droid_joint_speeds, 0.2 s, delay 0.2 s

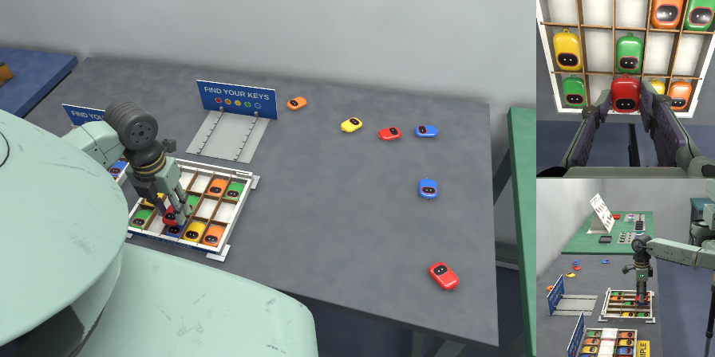R joints -101 97 81 129 79 92 -31, 525 209 60, 0 -1 -100, 3 -100 1, 39. Torso joints 616. Base. Camera 117 -201 736, 60 26 -75, 30 -95 -9

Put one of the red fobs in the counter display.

[-0.07, -0.08, 0.13, -0.04, 0.13, -0.05, 0.15, 0.72, 0.000, 0.000, 0.000, 0.00]
